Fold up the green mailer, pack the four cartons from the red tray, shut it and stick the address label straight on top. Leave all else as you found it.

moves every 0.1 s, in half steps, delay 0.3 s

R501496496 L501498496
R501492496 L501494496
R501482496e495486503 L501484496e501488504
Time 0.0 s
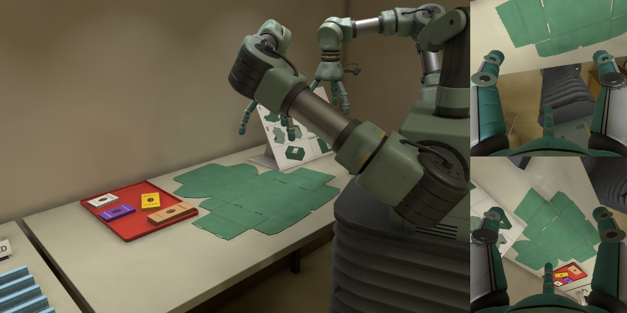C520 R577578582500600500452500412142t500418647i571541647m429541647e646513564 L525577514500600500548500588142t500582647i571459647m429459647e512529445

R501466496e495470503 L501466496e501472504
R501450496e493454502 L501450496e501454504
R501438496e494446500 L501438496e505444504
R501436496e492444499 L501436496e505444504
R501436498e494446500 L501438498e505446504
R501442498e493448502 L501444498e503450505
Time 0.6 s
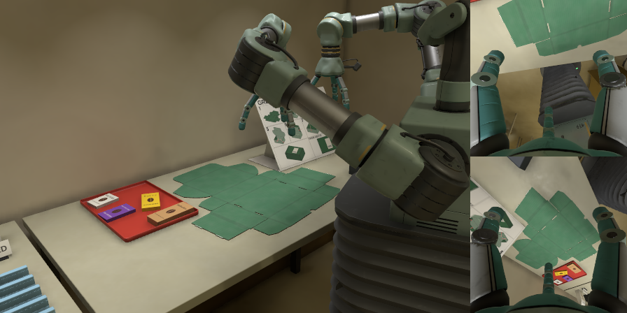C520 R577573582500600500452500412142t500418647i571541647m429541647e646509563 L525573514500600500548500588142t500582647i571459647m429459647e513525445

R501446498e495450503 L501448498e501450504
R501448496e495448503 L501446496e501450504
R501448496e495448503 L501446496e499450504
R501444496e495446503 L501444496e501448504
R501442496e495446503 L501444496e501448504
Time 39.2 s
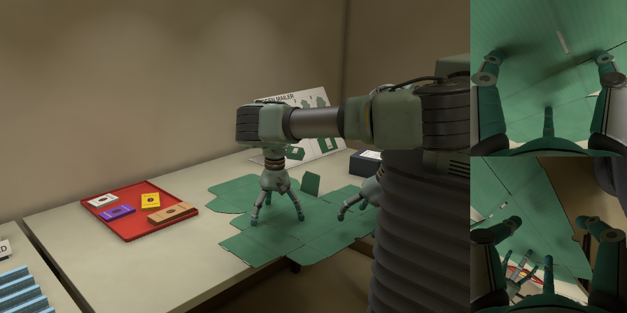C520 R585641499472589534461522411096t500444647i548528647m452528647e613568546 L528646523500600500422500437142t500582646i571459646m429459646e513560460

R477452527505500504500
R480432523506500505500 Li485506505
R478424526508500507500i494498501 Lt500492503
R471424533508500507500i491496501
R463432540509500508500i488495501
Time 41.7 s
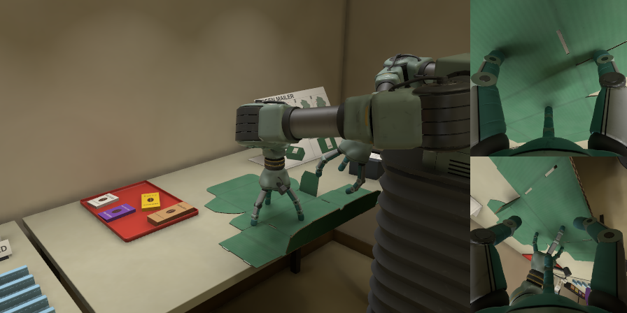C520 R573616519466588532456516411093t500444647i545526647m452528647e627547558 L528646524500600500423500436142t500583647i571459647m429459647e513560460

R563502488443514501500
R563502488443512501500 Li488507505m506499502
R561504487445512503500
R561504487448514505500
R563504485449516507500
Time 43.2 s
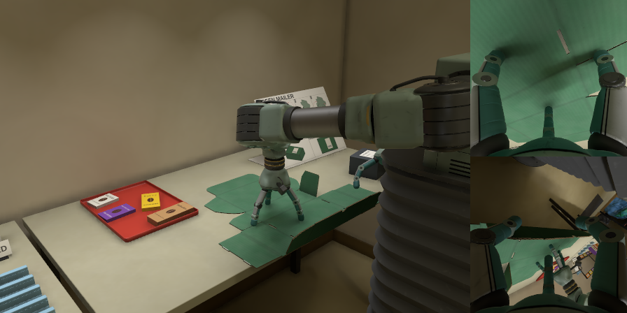C520 R600628518454581462437441449095t500444647i548528647m452528647e692566561 L528646524500600500423500436142t500583647i571459647m429459647e513560460

R422484514i501500499 Li489505504
R421482488t500501499
R429484463
R442488442 Lm505498502
R458494429
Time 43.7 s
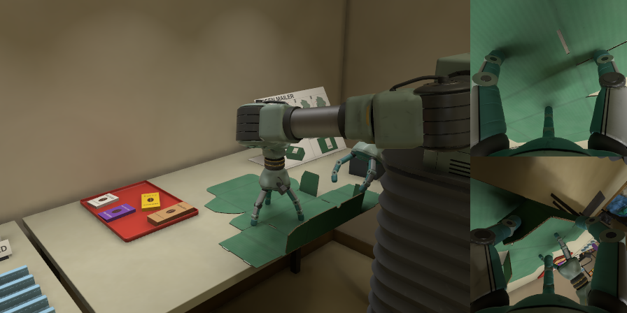C520 R585627527455581462437441449096t500443647i548528647m452528647e681566563 L528646524500600500423500436142t500583647i571459647m429459647e513560460

R474500423t500503500 Lt500495501i490505503
R489506427
R498510438t500503501 Lm506499501
R502512452 Lt500495502
R506512463
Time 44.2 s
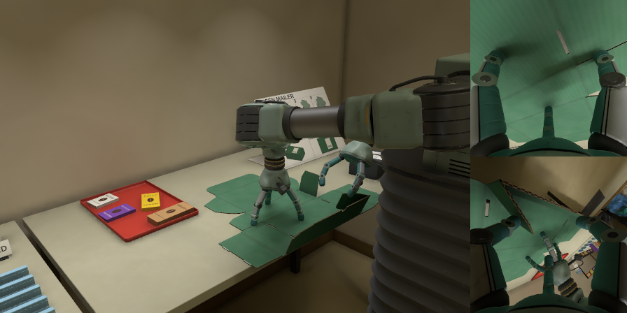C520 R575625514455581463437441449096t500443646i549528646m452528647e666568564 L528646524500600500423500436142t500583646i571459647m429459647e513560460

R507506474 Lm505499501
R507494482
R504472495t500499500 Lt500494502i490505504
R503446508
R504422532
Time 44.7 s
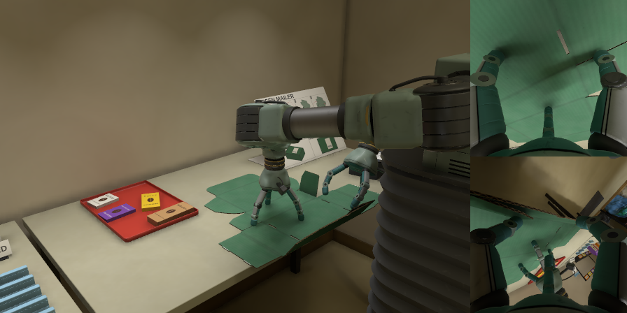C520 R576627506454581463437441449095t500446647i549528646m452528647e662572563 L528646524500600500423500436142t500583646i571459646m429459647e513560460

R506406558t500499500
R508416562 Lt500494503
R503446542
R501478517
Li490505505m505500502
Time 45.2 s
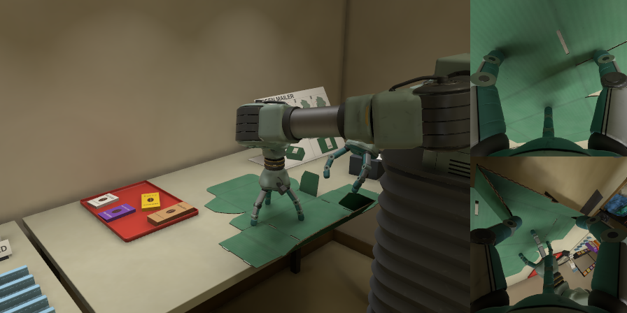C520 R577616509454581463437441449096t500445647i549528646m452528647e665563565 L527646524500600500423500436142t500582646i571459646m429458646e513560460

Lt500494502
hold
hold
Lt500495502
R510504501503500500500 Li490505503
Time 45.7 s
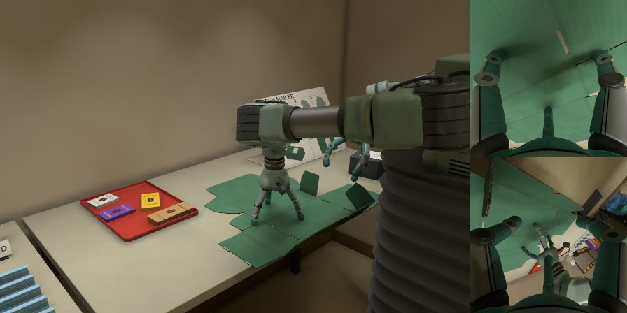C520 R577609515454581463437441449096t500444647i549528646m452528647e667558566 L527646524500600500423500436142t500582647i571459647m429458647e513560460

R547518509510500503500
R591536517520500507500 Li491505503
R621548522526500509500 Lm505500502
R629552524528500508500
R627556524523496507500 Lt500495501i491505503
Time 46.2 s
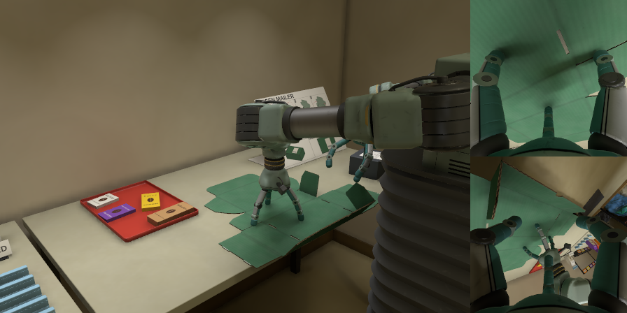C520 R581611516454582465438442447096t500444647i549528646m452528647e670558566 L528646524500600500423500436142t500582647i571459647m429459647e513560460

R617566524520494507500
R601584524524496512500 Lm505500501
R584598519531500516500 Lt500495502
R565600514538504514500
R550594509544508514500
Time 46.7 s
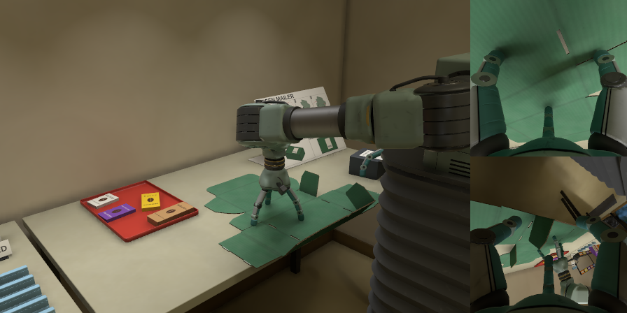C520 R606622521449583478442448437096t500444647i549528646m452528647e700561559 L528646524500600500423500436142t500583646i571459647m429459647e513560460

R536588507548514512500
R522588505552518510500e515598449 Lt500494502
R509588505555522510500
R499590504553522512500
R492584506549518513500
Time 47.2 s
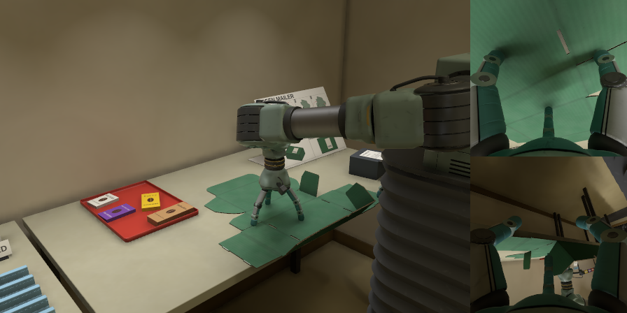C520 R621645526440580506444463426096t500444647i549528646m452528647e715570548 L528646524500600500423500436142t500583646i571459646m429459646e513560460

R482572511542514515500 Lt500494503
R474554518535512514500
R465536528529508512500
R463518534521506510500 Lm506500502
R466498534513504506500
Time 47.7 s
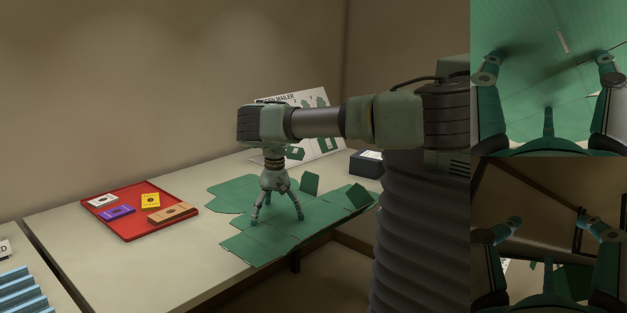C520 R620663528436566540436484425096t500444647i549528646m452528647e714594535 L528646524500600500423500436142t500583646i571459646m429459646e513560460

R477476527502500501500 Lt500494502
R488452516488494495500
R495434506477490490500 Li492504504
R493422496468488488500e505424562
R485418487465486488500m495499499 Lm506501503
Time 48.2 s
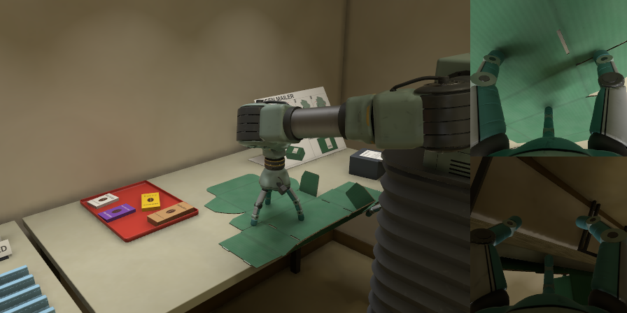C520 R613664535434557549434489425095t500444647i549528646m453528647e709602532 L528646524500600500423500436142t500583647i571459646m429459646e513560460

R476422476467486490500m493499499
R466430469467488490500 Lt500495502
R460442460467488490500m494502499
R460454460467490490500m495503499 Li493505503
R463466460468490491500
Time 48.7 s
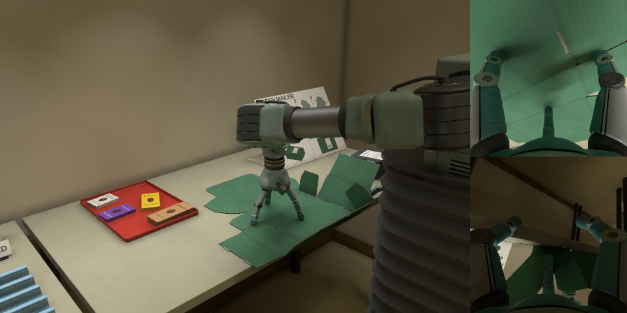C520 R612651533436570531439478423094t500444647i549528646m454526647e710588543 L528646524500600500423500436142t500582647i570459647m429459647e513560460

R468476467472492492500m497503500 Lt500495501i493505502
R477486475478494495500m498503500 Lm506500501
R493494484489496498500m499505500
R516500493503496505500
R543500500508496509500m500506500 L502522491
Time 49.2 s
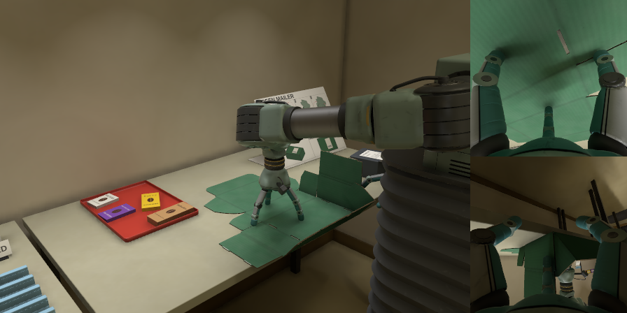C520 R604642525440579508443464426096t500444647i549528646m449525646e702584550 L528646524500600500423500436142t500583646i571459647m429459647e513560460

R564490502499492507500m501505500
R575476501483488501500m502504500
R581462498470486495500m502503500
R572458496467488493500m501499500 Lt500494502
R545468497m501497500 Lt500494503
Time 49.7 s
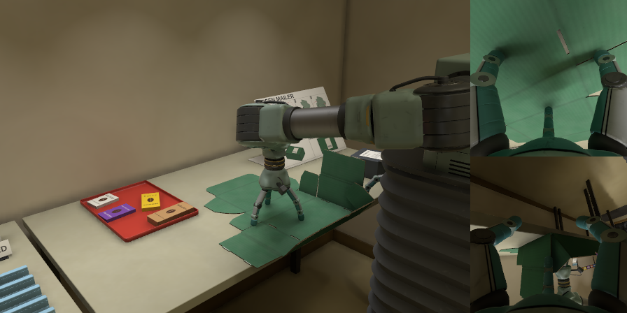C520 R609642524437577505446461425098t500444647i549528646m449529646e708580549 L528646524500600500423500436142t500583646i571459646m429459646e513560460

hold
Li493505504
R498498499498500499500
Lm506500503
Lt500494502
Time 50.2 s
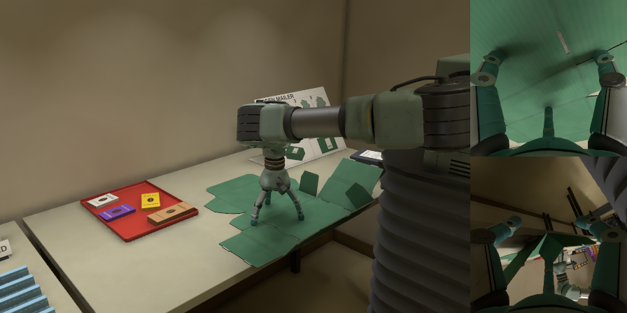C520 R622635523439579487450450429097t500444647i549528646m451529646e720563547 L528646524500600500423500436142t500583647i571459646m429459646e513560460

hold
R490488499498498496500t500493500i506503501m494503501 L504520493t500491501i492505501m508504501
R468464504493496486500t500484500i513508501m487507501 L508510497t500487500i489507500m511506500
R446438504490492475500t500477499i518511500m482510500 L511498499i490506500m510506500
R428416504493494462500t500484500i516509499m484509499e376488573 L509486502t500486501i488507501m512507501
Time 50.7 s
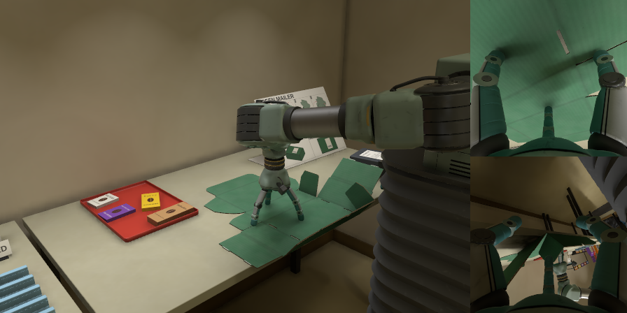C520 R622635523440579487450450430097t500444647i549528646m451529646e720563548 L527646524500600500423500436142t500582647i571459647m429459647e513560460

R421404500504498453500e332472585 L499476502501502498500t500490501i487507501m512506501e497480503
R412406504521502457500t500496500e303456582 L474468493505500494500t500493500i488506500m511506500
R405420506535506469500t500496499 L448464484510500488500t500495500i490506500m510505500
R395444515534500479500t500498499 L421466472513498485500t500496500i495503500m504502500
R384466519524492481500 L407470467516498482500t500494500i497502500m504502500
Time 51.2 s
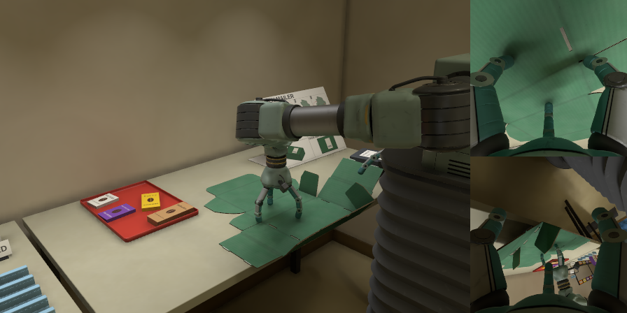C520 R609621524460590482441460430142t500420647i570540646m430541646e702561558 L528644525500600500422500437116t500567647i557467647m443467647e513559461

R378488522514482480500 L412480467513498485500i497502500m503502500
R377506521507478480500 L428492473510498488500t500492501i483510499m517510499
R379524515503474479500 L453508481t500498500i499500500m501501500
R382540509500472479500 L476518488t500499500i504498500
R394556501500470479500 L491516492m493496500
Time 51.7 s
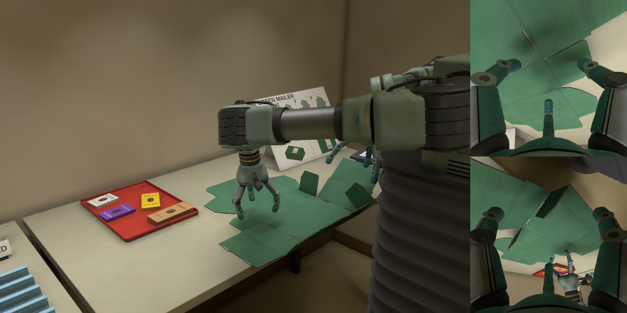C520 R586613529476597499440484421142t500418646i571541646m429541646e662551567 L512638520511599509424515437097t500558647i548472646m452472647e504557448

R405570497501470480500 L495510493
R429584494506472481500 L497502492
R453596491510474485500 L497500492
R475598492509482489500 L497498492
R491592495507490495500 L497498495
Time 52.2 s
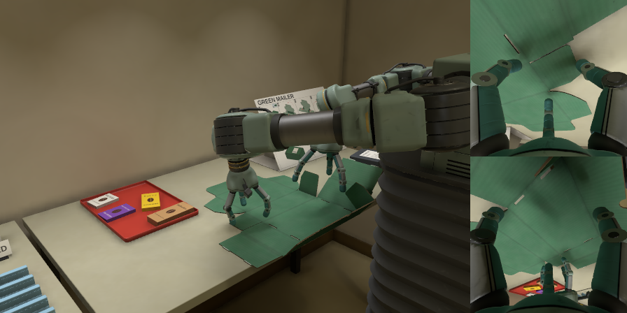C520 R564622530492600496455492411142t500418646i571541646m429541646e633555561 L507641518513599511425517436095t500556647i548472646m452473647e503560444

R498576499
R503562500
R503546500
R503532500
R504522498t500500501
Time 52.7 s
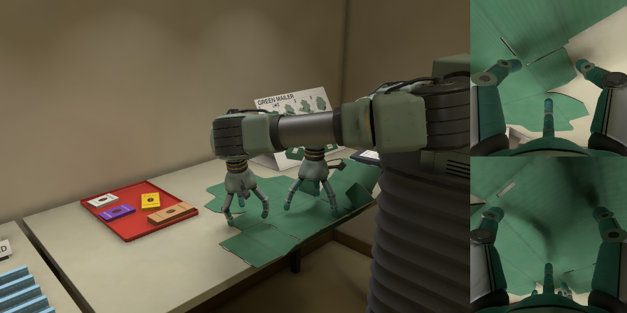C520 R558643529501600500466500406142t500418646i571541646m429541646e622567553 L506642516513599511425517436096t500556647i548472646m452472646e502561443

Rt500501501i499501501
hold
Rm499500501
Rt500502501i498501501
hold
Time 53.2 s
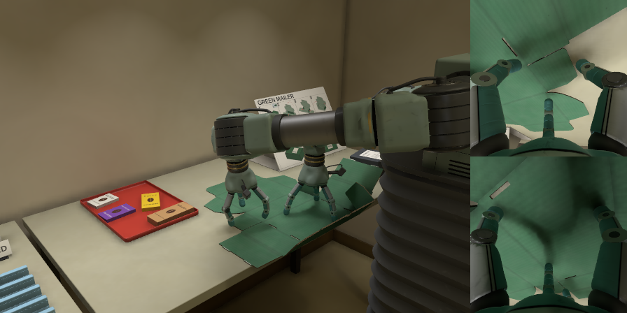C520 R557646529500600500466500406142t500417646i572540646m429541646e622571551 L506642516513599511425517436096t500556647i548472646m452472646e502561443

hold
Rt500502501i497501501
hold
Rm499499499 L501498498
Rt500503501
hold
Ri496501501
Rm499499500
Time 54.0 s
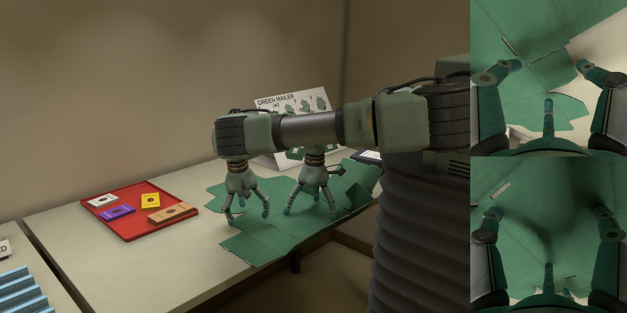C520 R557646529500600500466500406142t500417646i572541646m429541647e622571551 L506642516513599511425517436096t500556647i548472646m452472646e503561443

hold
Rt500503502
L501506498
Ri495501502 L506516500
R504522498m499498501 L511520502
Rt500503501 L515514507
L516508512
L520506514
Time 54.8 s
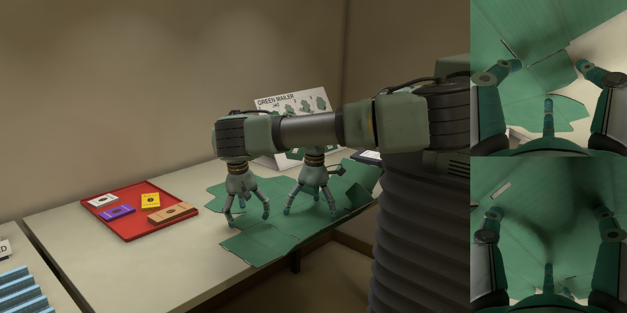C520 R557646529500600500466500406142t500418647i572541646m429541646e622570551 L506643516513599511425517436096t500556647i548472646m452472646e503562443

Ri495500502 L516504512t500498500
Rt500504501 L512502508t500496500
L507500504t500494500
L506496502t500492500
Rt500504501 L506494502t500491500
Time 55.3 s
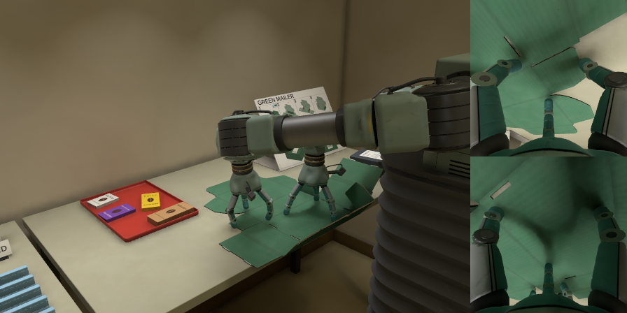C520 R557646529500600500466500406142t500418647i572541647m429541647e622571551 L509644518512599510425516436099t500561646i548472646m452472646e504562446

Ri494500502 L506490502
L503486500t500494500
Rm500498500 L504480501t500494501
L506472502
Rt500505502 L509464505
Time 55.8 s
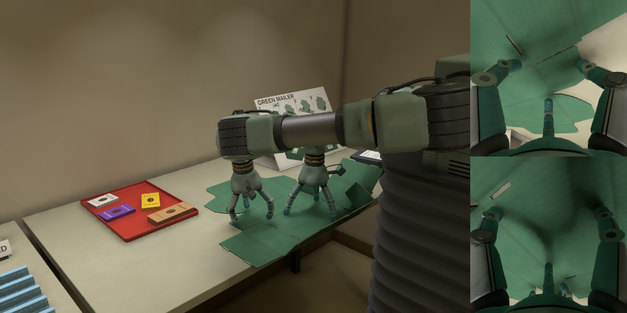C520 R557646529500600500466500406142t500417646i572541647m429541647e622571551 L509643518512599511425516436096t500557646i548472646m452472646e504562446

Rm500498500 L514458512
L520452517
Ri493499501m500497500 L526450522e506470521
L535450527501500498500e508466525
Ri493499502 L539458531
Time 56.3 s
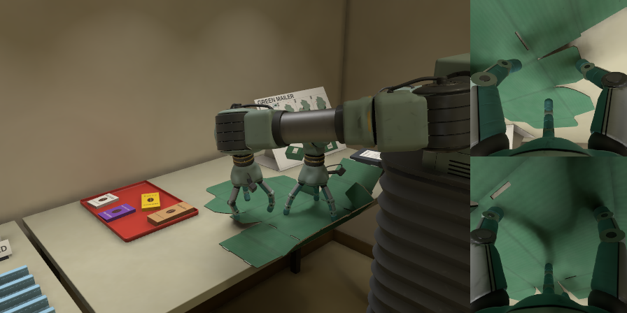C520 R557646529500600500466500406142t500417646i572541647m429541646e622571551 L510637519513599511425517436096t500556647i548472646m452472646e503559445

L544466535t500493499
Rt500506503 L541474532
Ri492499503m501497502 L535478527
L513478509505500494500t500491500
Ri492499503 L486474488509500489500
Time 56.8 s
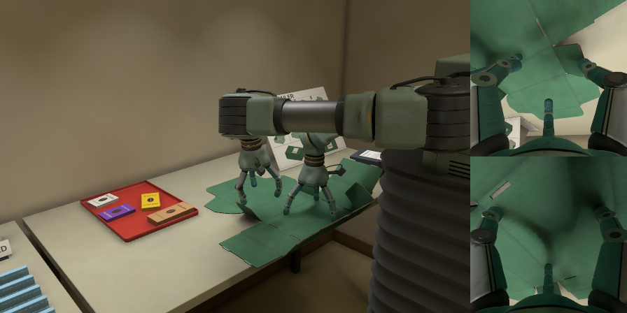C520 R557646529500600500467500406142t500417646i572541646m428541646e622571551 L516628524512599511425516436097t500559646i548472646m452472646e504552449

Rt500506502 L456482462516500482500t500498500
Ri492498504m502497501 L436498445521500476500t500504500
L427526437526500467500t500506500
L425546443531500461500
L430564459534500458500
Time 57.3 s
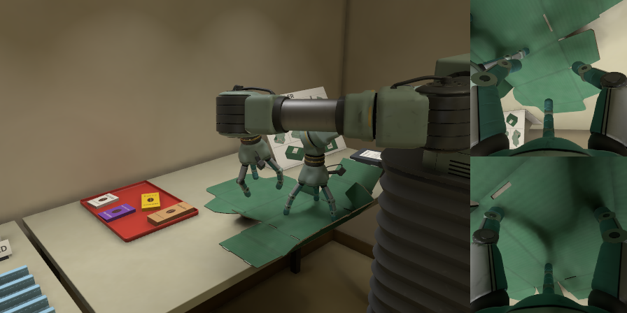C520 R558646529500600501467501406142t500418647i572542646m428541646e622570551 L516623523518597516426524437092t500550646i548472646m452472646e503550447

Ri491498503m502497502 L439574479534500461500
Rt500506502 L461560493526500472500
Ri491497503 L482534500
L496510502
Rm502497501
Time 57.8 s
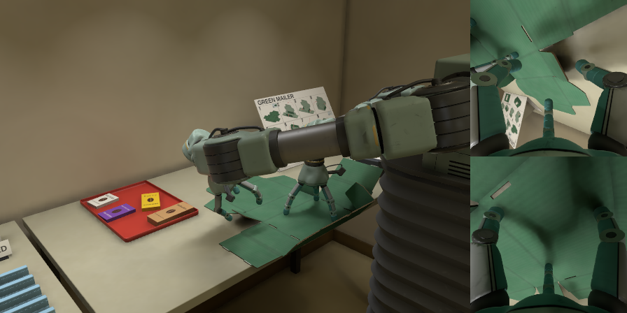C520 R557646529500600500466500406142t500418647i572541647m429541646e622571551 L501634515544582537438557447095t500555646i548472646m452472646e499567429

hold
L503498503
L517498514501500498500
Rt500507502 L534498531504500495500
Ri490497504 L546488542505500494500e509500526
L549474542
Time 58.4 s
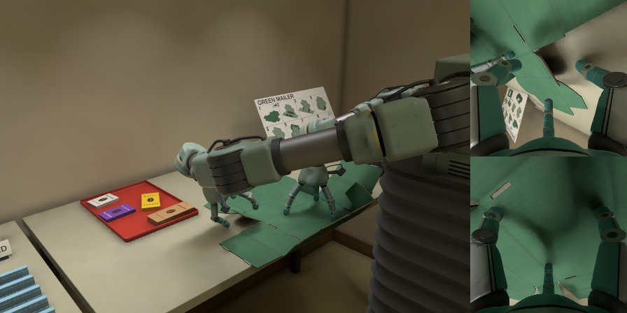C520 R557646529500600500466500406142t500418647i572541646m429541646e622571551 L500637515547579540440562449095t500556646i548472646m452472646e500572429

L547456540501500498500
L550446540
L554450544
Ri489497503 L560462549
Rm503496501 L563486552t500499501
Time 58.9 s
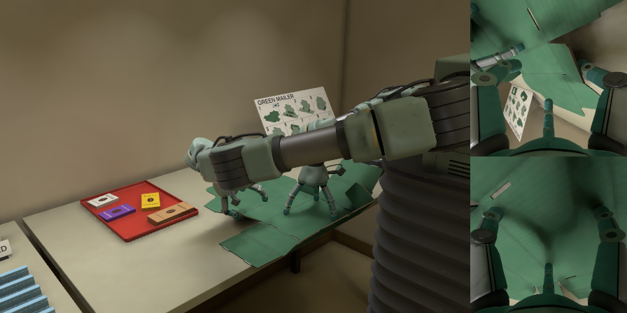C520 R557646529500600500466500406142t500418646i572541647m429541646e622570551 L508633522549576542441564451095t500556646i548472646m452472646e501571433

Rm503496502 L565506553
Rt500508503i489496504 L557524547
L548536539t500497500e526518546
L533538529
L521534518
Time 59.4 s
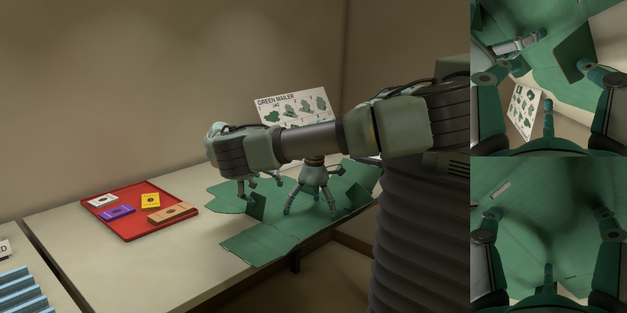C520 R557646529500600500466500406142t500417646i572541646m428541646e622571551 L520627532549577542441564451097t500558647i548472646m452472646e503568440

Ri488496504 L511514509
L504492501t500499500
L494458495
L485428487
Rt500508503i488495505 L471406475
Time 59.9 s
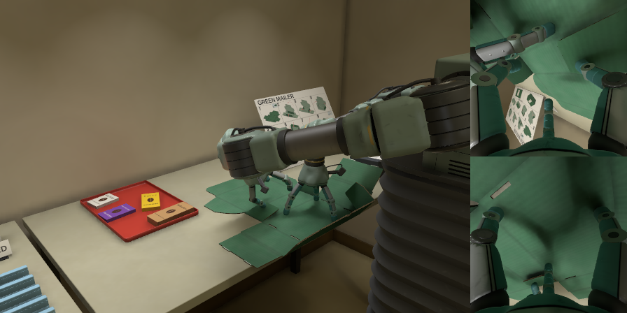C520 R557646529500600500467500406142t500418646i572542646m429541646e622571551 L528634538549577542441564451095t500555647i548472646m452472646e507572446

Rm504496502 L461400466t500501500
L465422470
L480456483
hold
Ri487495504
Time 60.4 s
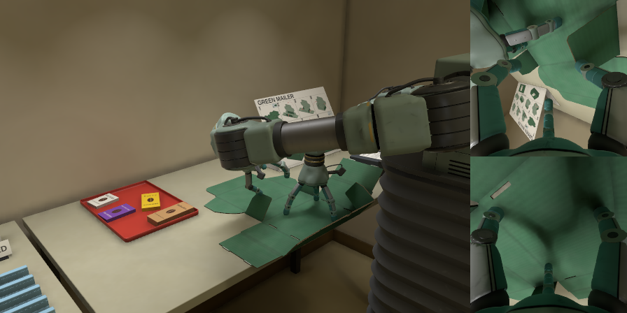C520 R557646529500600500467500406142t500418647i572542646m429541646e622570551 L524620535549577542441564451095t500555647i548472646m452472646e502564441

Rt500509503
hold
hold
hold
Ri487495505 L521492454497500503500
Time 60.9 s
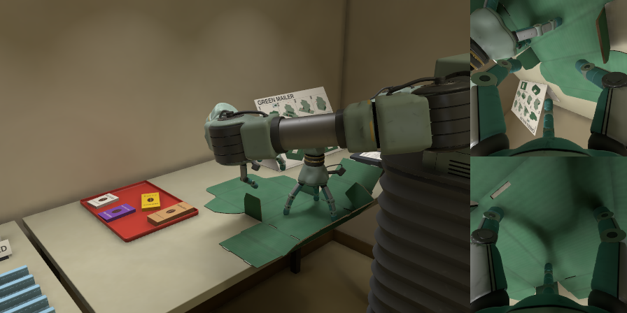C520 R557646529500600500466500406142t500418647i572541646m429541646e622571551 L521614533549577542441564451095t500556647i548472646m452472646e501561439

L543484410496500505500e467472419
Rm504496502 L559478374495500506500
L565478366496500505500
Rt500508503 L567482367495500503500
Ri486495505 L568488369495502503500
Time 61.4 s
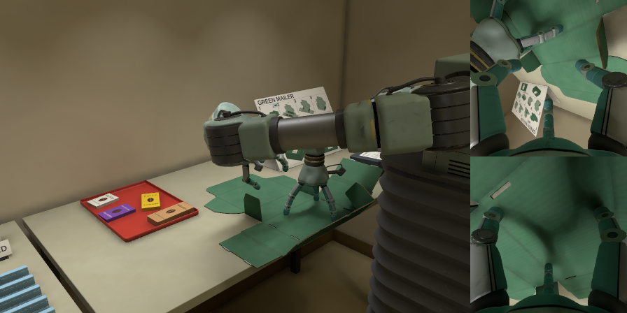C520 R557646529500600500466500406142t500418647i572541646m429541646e622570551 L524614527548578541440563450095t500556647i548472646m452472646e498559433

Rm505496503 L568502371495502503500
L570516373
Ri486494504m505496502 L573532375
L573538378
L571546384
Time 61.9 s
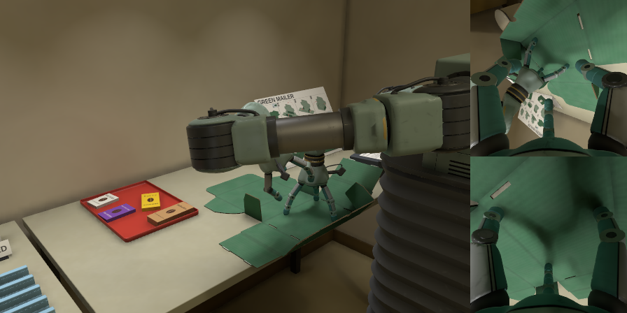C520 R557646529500600500467500406142t500418647i571541647m429541646e622571551 L536610501545580539438560448095t500556647i548472646m452472646e493554409

Rm505497502 L562550397
L537562432
L509572471e509528484
L477562515
Ri486495505 L458540543
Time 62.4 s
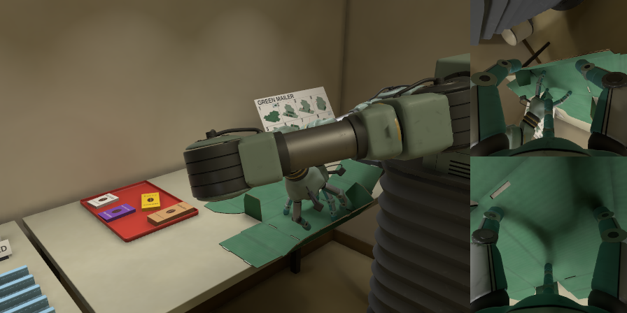C520 R557646529500600500466500406142t500418647i571541646m429541646e622571551 L552619473545581538438559448095t500556647i548472646m452472646e495558389

Rm506497503 L446512559
Rt500508502 L445490567
Rt500507502 L449480572
L458478577
L479482580
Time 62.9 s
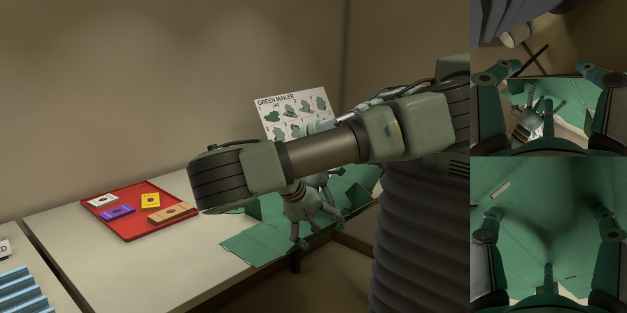C520 R557646529500600500466500406142t500418647i571541646m429541646e622571551 L549630474545581538438559448095t500556647i548472646m452472646e496562390

L502482581
Ri485494505 L530482573
L552484563
L570488544
L580494527
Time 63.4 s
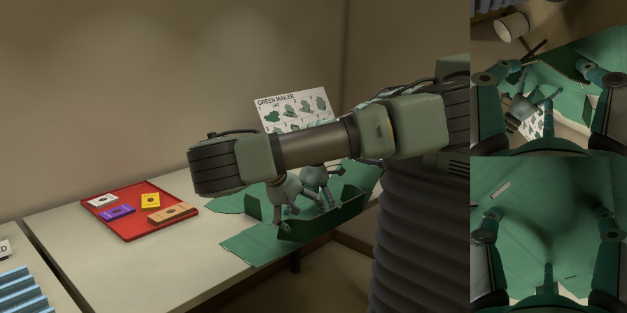C520 R557646529500600500466500406142t500418646i572541646m429541647e622571551 L541627488545581538438559448096t500556647i548472646m452472646e494561403

Rt500507503 L580500508t500498500
L572506496
L559512490t500497500
Ri484495505 L546514487
L533512486
